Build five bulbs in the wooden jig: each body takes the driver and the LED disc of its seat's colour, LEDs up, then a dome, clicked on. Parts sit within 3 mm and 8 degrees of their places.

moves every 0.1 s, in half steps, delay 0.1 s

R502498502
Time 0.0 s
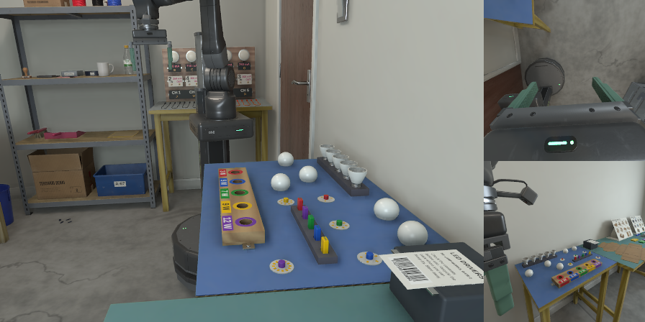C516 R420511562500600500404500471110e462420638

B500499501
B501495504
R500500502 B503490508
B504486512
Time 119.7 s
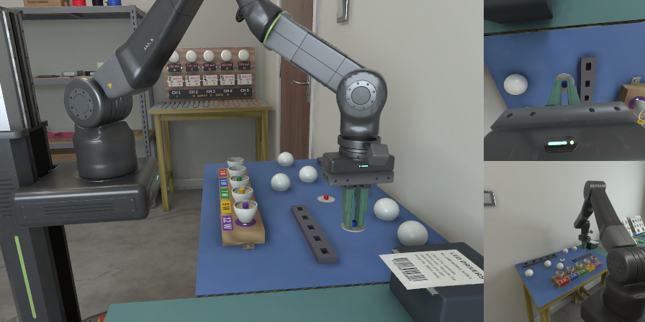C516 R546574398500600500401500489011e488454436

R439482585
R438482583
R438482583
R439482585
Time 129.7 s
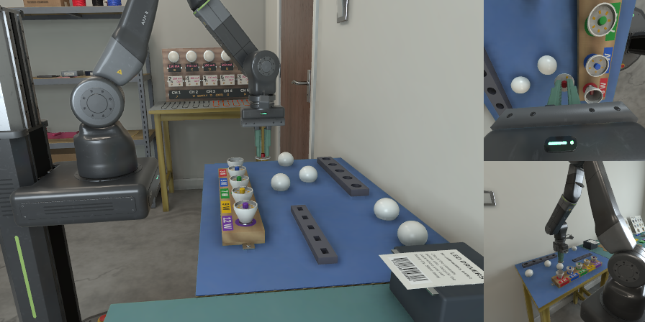C516 R509566479500600499401500489011e459429480

R431486543
R447500532
R469516518
R487524508
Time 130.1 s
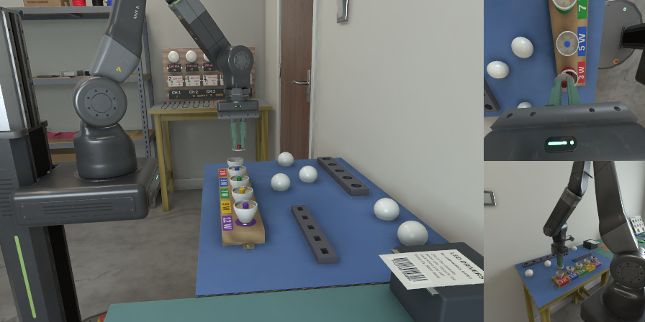C516 R494563489500600499401500489011e447425483

R496518503
hold
R498500498
hold
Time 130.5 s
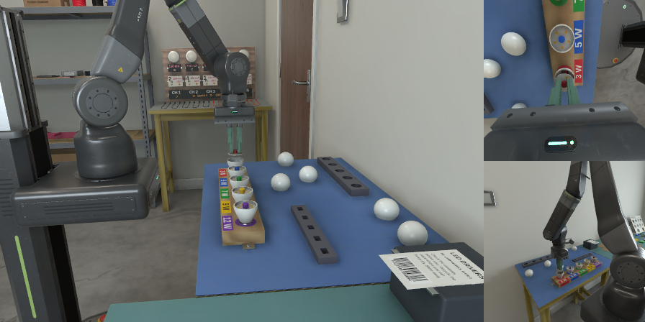C516 R492567490500600500401500489011e450426485

hold
hold
R500500498
R502500498
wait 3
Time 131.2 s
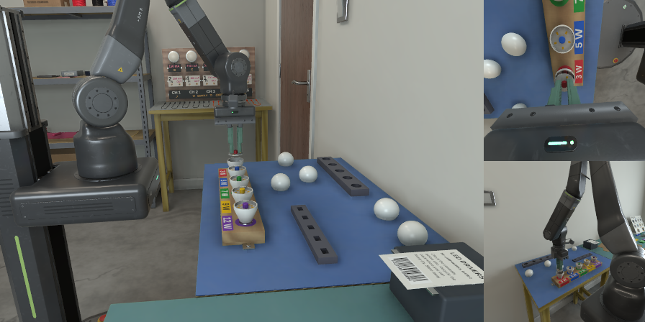C516 R493567490500600500401500489011e450426485

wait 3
R498510498
R496518499
R496522501
R498520500
R500516500
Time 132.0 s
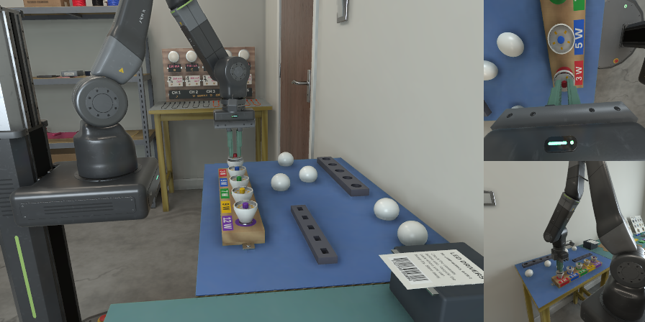C516 R492571490500600500401500489011e454428487

R500514498500500500504
hold
R500498500
R500484500
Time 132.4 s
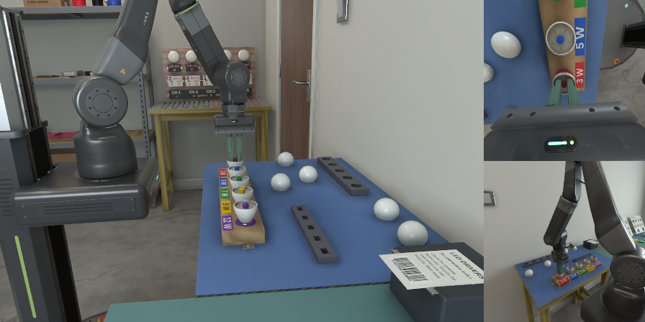C516 R492573490500600500401500489011e456429488

R502466502
R510454510
R523454524500500500540
R542474541500500500540
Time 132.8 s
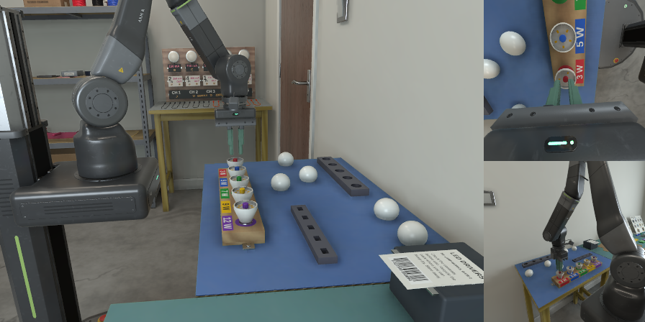C516 R494565492500600500401500489026e449426485

R559494556500500500526
R569508566
R572512568
R571512566
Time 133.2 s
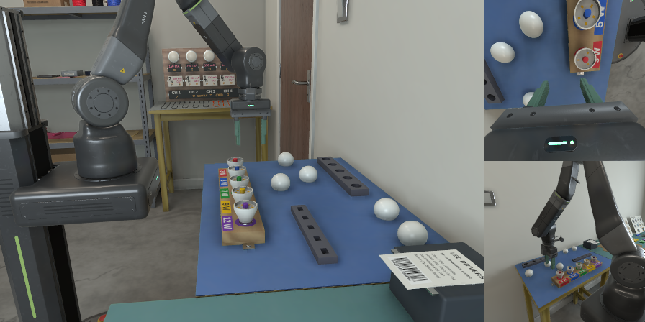C516 R508565505500600499401500489063e457431493

R569510566
R570510568
R569512566
R559518556
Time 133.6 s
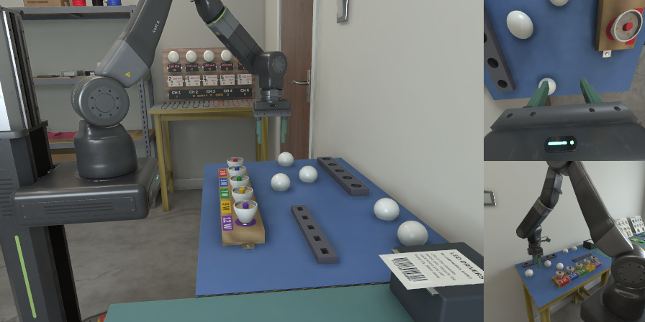C516 R524567520500600499401499489063e467440501

R544524541
R524528522
R510528508
R500518502
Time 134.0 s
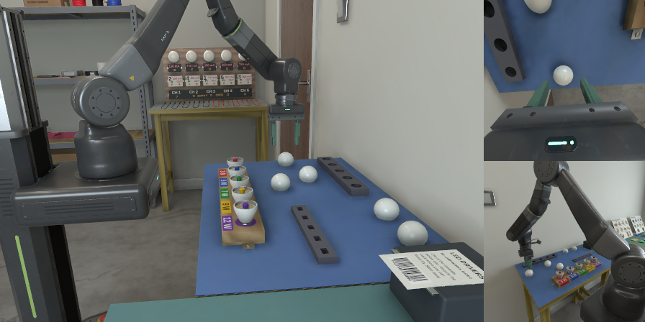C516 R533573528500600499401499489063e473447507

R498504498
hold
hold
hold
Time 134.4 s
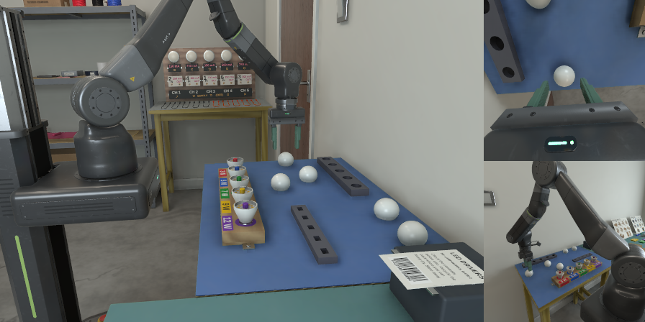C516 R533575528500600500401500489063e474448507

hold
hold
R497498496
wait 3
R500512498
R500528498
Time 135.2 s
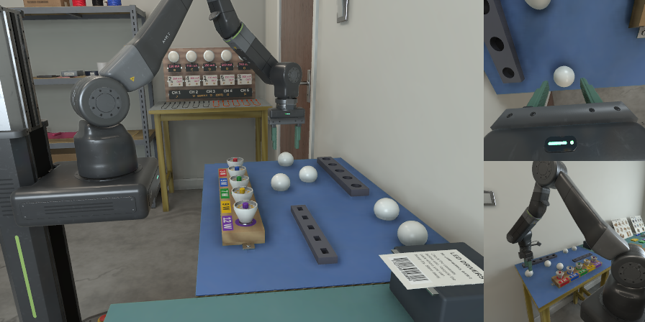C516 R532576528500600500401500489063e474448507

R500540498
R498542498
R498536498
R498524498
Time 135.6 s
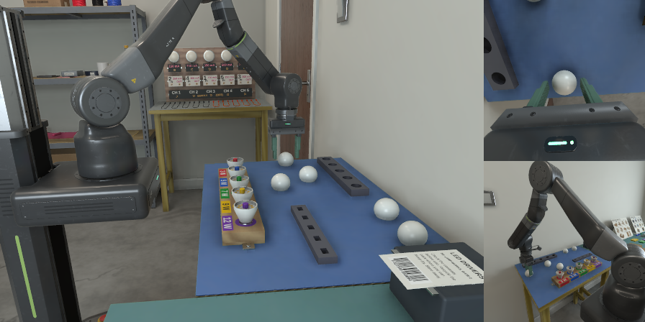C516 R533585528500600500401500489063e478453510

R500512498
hold
hold
R498498498500500500497
R498498498
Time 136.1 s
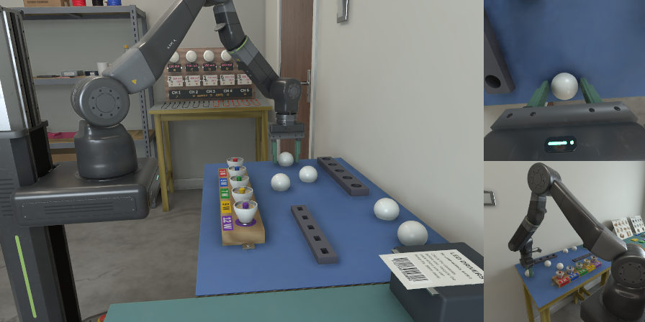C516 R533586527500600499401500489063e479454510

hold
hold
hold
R500498498502500500497
hold
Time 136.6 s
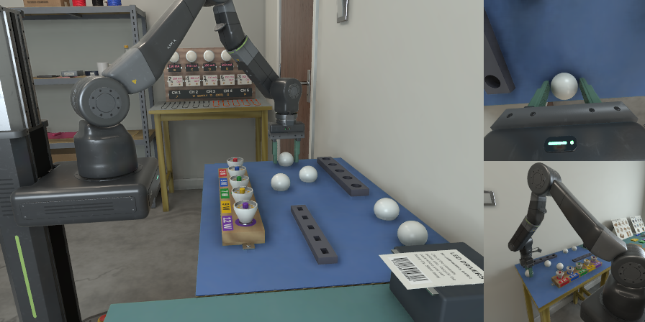C516 R533586527500600499401500489060e479454510

R498498498500500500497
hold
R498498498500500500497
hold
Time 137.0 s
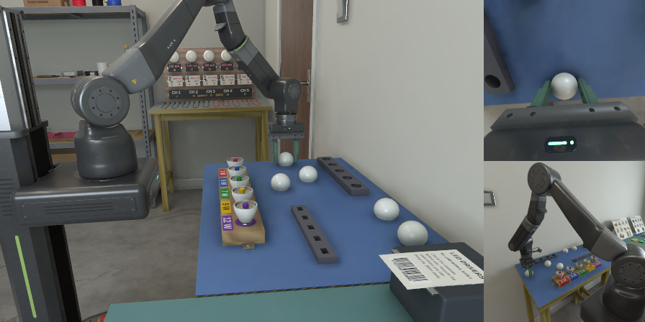C516 R532586528500600500401500489051e479454510

hold
R500496498
R498482498
R495464495
R483448483
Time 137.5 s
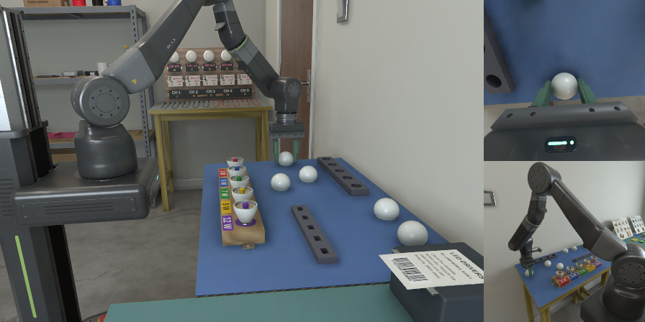C516 R532584527500600500401500489051e477452509

R468440469
R448448451
R435460437
R431468434
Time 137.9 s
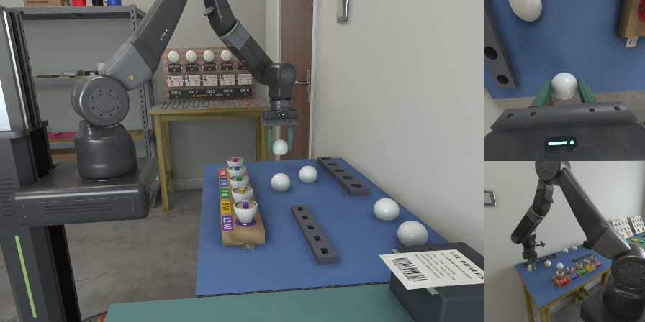C516 R524573519500600500401500489051e467440501

R428470432
R428470432
R428470432
R429470434
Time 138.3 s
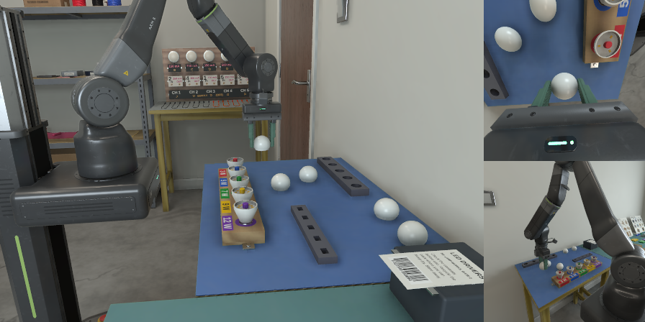C516 R508566505500600500401500489051e456430491

R431472436
R443484446
R458498459
R475514476
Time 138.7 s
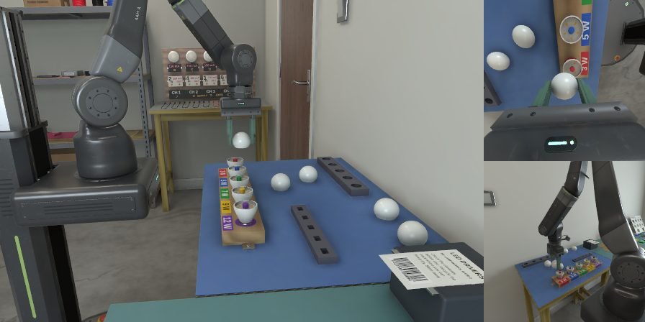C516 R496562493500600500401500489051e447425484

R490524490
R497518496
hold
hold
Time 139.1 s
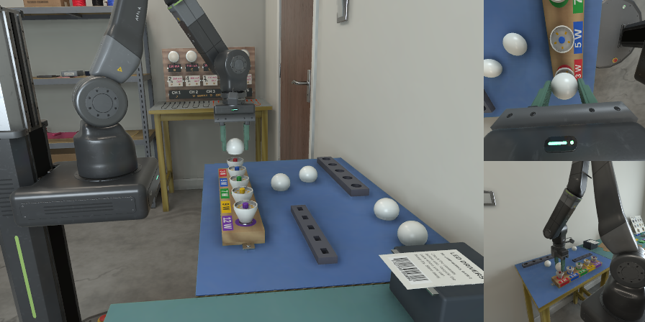C516 R493565490500600500401500489051e448425484

R498508500
R498518500
R498522500
R498520500
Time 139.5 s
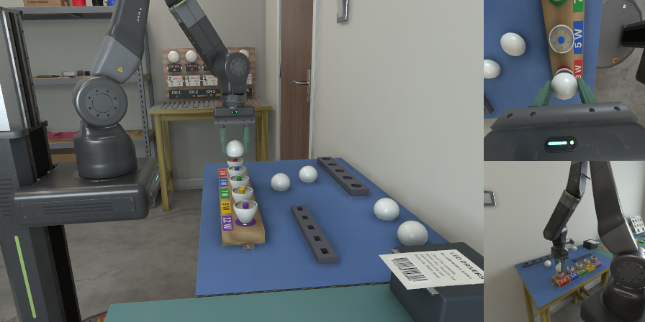C516 R492568490500600500401500489051e451427486

R498518500
R500514498500500500512
R500508498
hold
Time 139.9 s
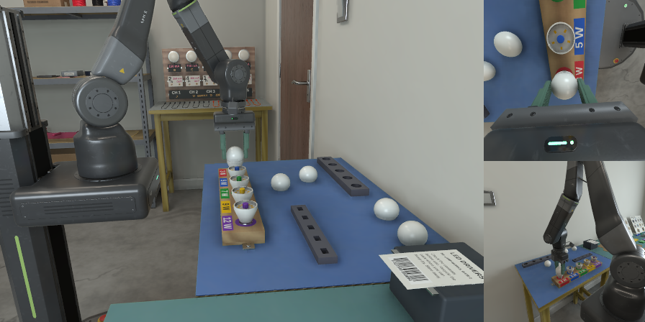C516 R492572490500600500401500489051e455429488

hold
hold
hold
R500496500
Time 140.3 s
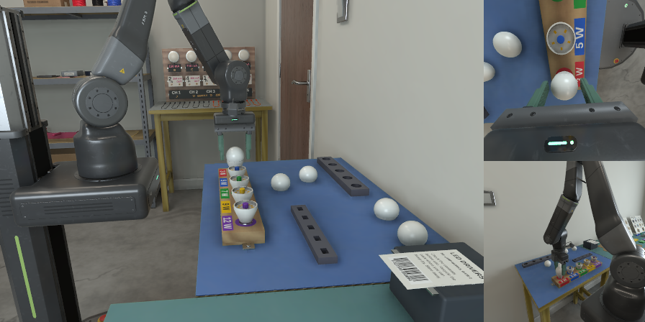C516 R492572490500600500401500489063e455429488

R500480500
R500460498
R504442497
R514436499
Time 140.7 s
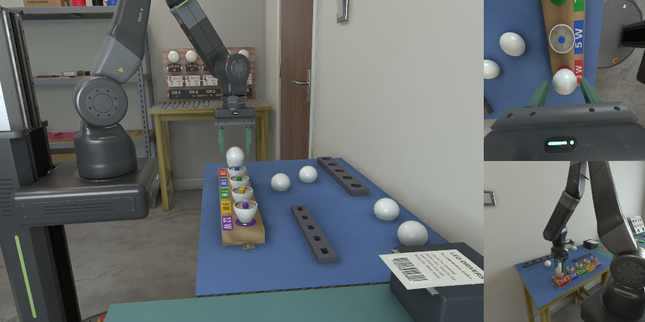C516 R493564490500600500401500489063e448425483

R538454499
R563482498
R585508498
R597520498
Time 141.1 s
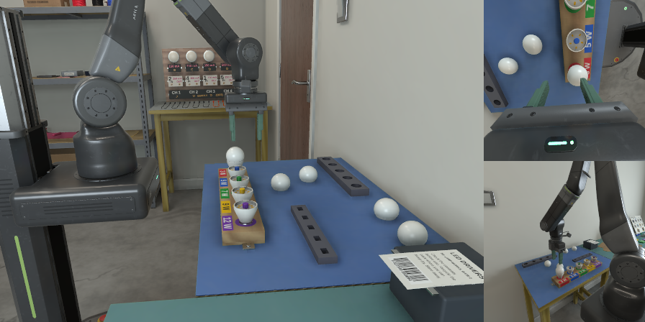C516 R506559490499600500401499489063e451426482

R601524497
R601526497
R601526497
R597524498
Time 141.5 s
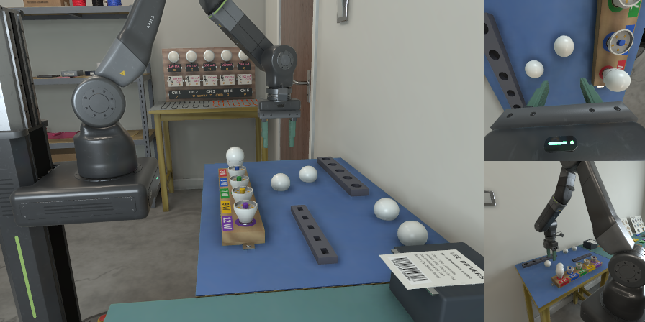C516 R529565489499600500401499489063e469436485

R585528498
R569532499
R540534499
R516532499
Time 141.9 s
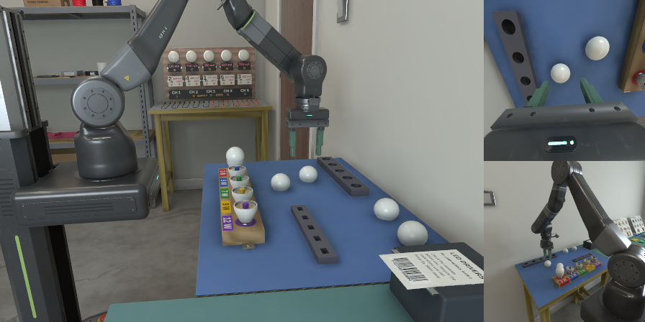C516 R544572489499600500401499489063e481445486

R502520500
hold
hold
hold
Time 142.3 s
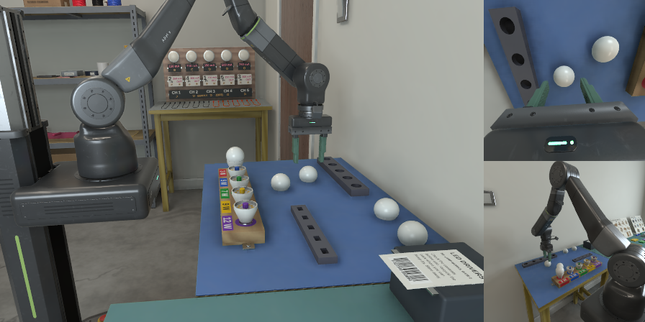C516 R545574489500600500401500489063e483447486

hold
hold
hold
R498498500
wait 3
R500514500
R500530500
R500540498
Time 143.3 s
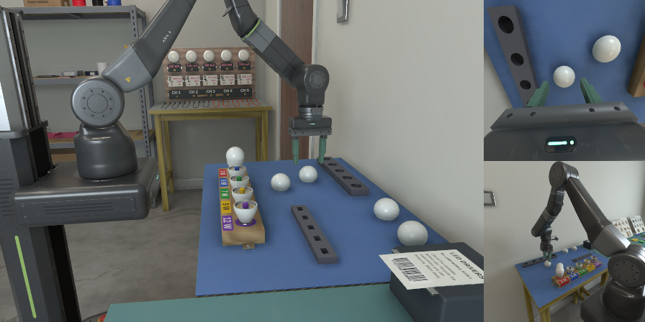C516 R545577489500600500401500489063e483448487

R498542498
R498536498
R498526498
R498512498
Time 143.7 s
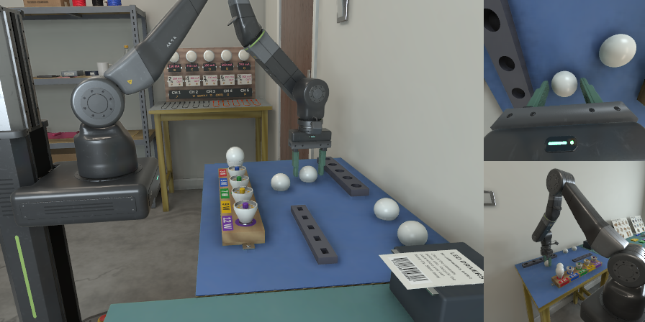C516 R545586489500600500401499489063e489453488

hold
hold
R500498500500500498497
hold
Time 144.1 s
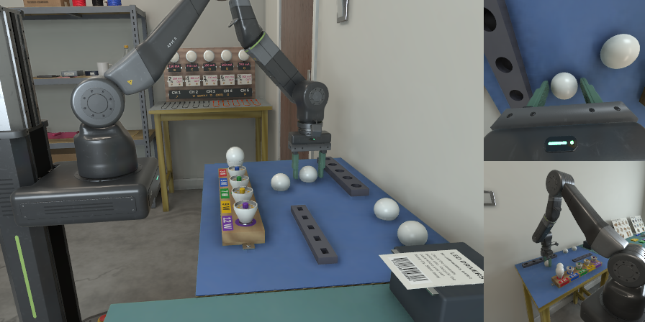C516 R545586489500600500401500489063e489454488

hold
hold
R498500498500500500496
hold
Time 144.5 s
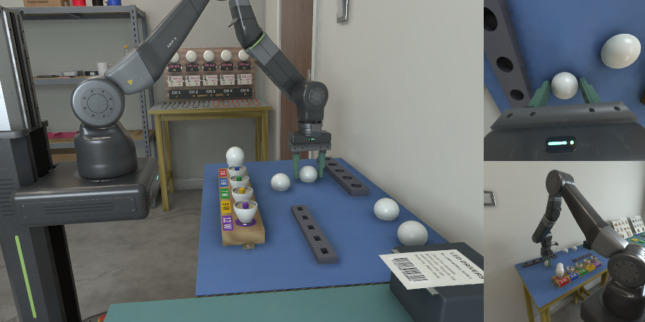C516 R545586489500600500401500489059e489454488

R498498500500500500497
R498498500
R498498498500500500497
hold
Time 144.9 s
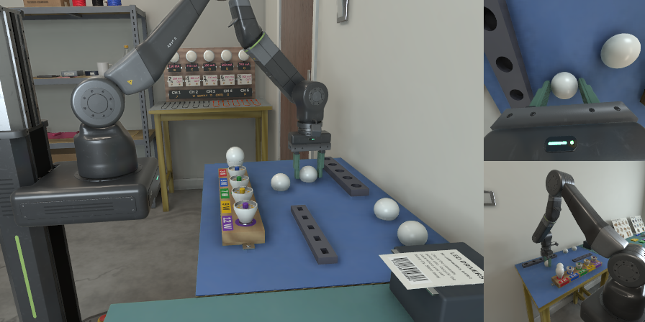C516 R545586489500600500401500489053e489454488

R498498500500500500497
hold
R500496500
R498482498
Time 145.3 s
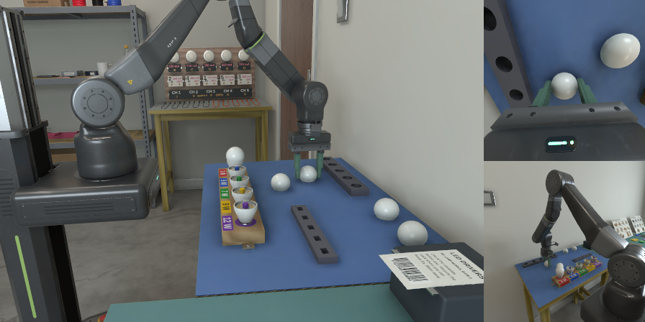C516 R545586489500600499401500489051e489453489

R493464497
R478448492
R460440483
R436448475
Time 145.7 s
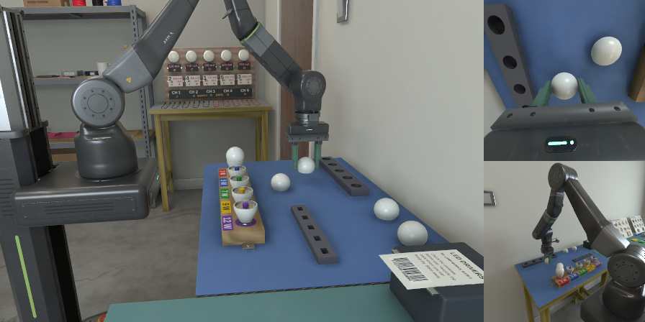C516 R540576487500600500401500489051e481445486

R419462468
R410468466
R408468466
R408470466
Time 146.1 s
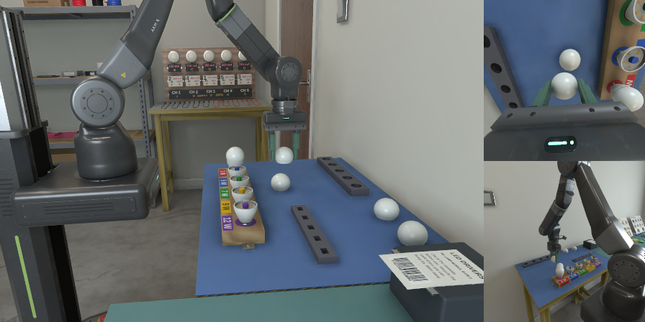C516 R521568480500600500401500489051e467434481

R410470466
R412470466
R414474467
R428484473
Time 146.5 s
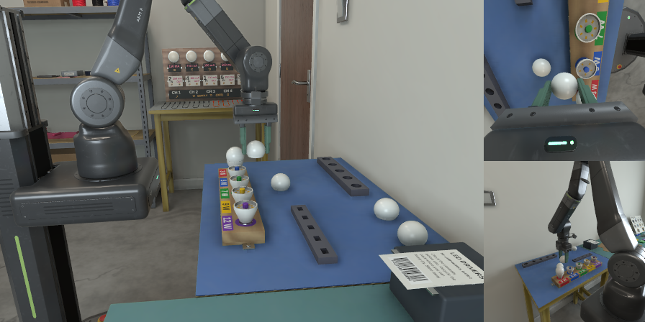C516 R502562473500600500401500489051e452426476

R445498480
R467514488
R487524494
R496518499
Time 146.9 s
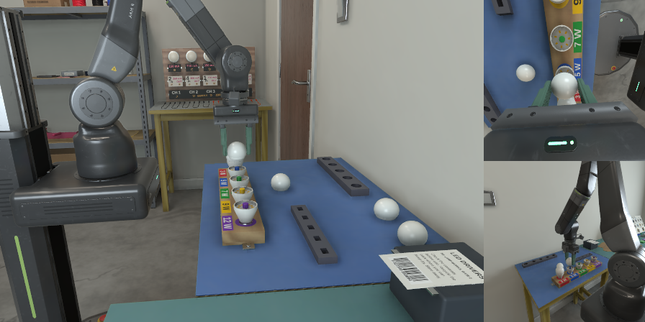C516 R494564470500600500401500489051e450425475

hold
hold
hold
R500508498
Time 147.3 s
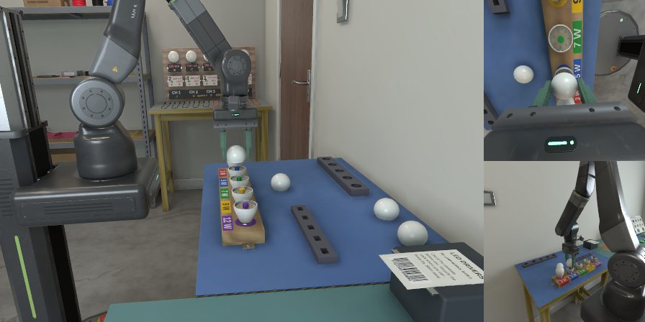C516 R494565470500600500401500489051e451425475

R500518498
R500522500
R500520500
R500516500
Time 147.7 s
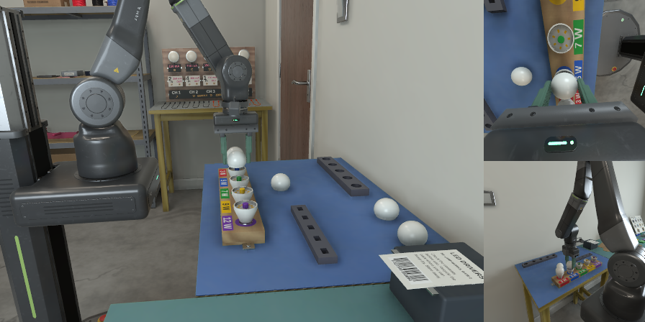C516 R494570470500600499401500489051e456427476

R498514498502500500512
hold
R500502500500500500500
hold
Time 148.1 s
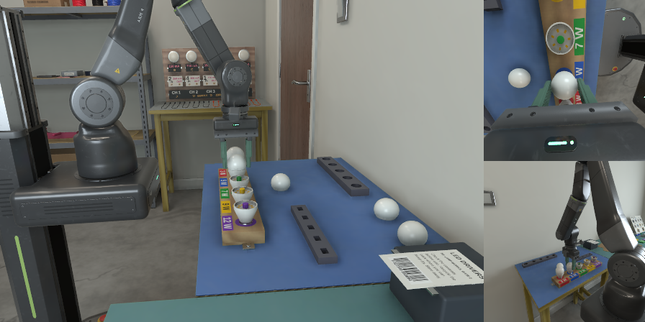C516 R494572470500600500401500489063e458428477

R500496500
R498482500
R498468500
R500450500
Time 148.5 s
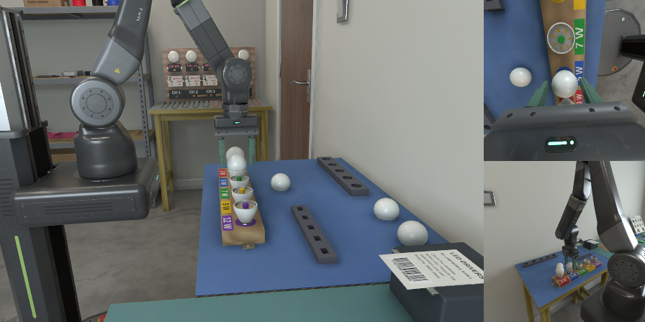C516 R494568470500600500401500489063e454426476

R506442501
R523456502
R543478504
R564504506
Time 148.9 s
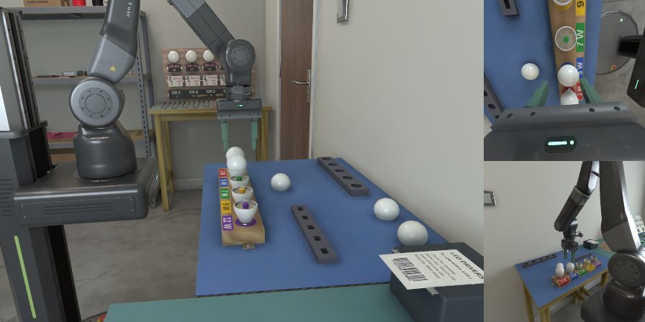C516 R499559471500600500401500489063e448424474

R579520508
R585528508
R583530509
R564538506
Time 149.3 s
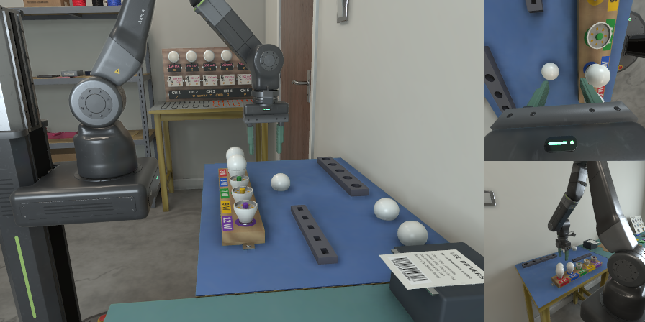C516 R518565473499600500401499489063e464431476

R542546504
R519542503
R506532501
R498516498
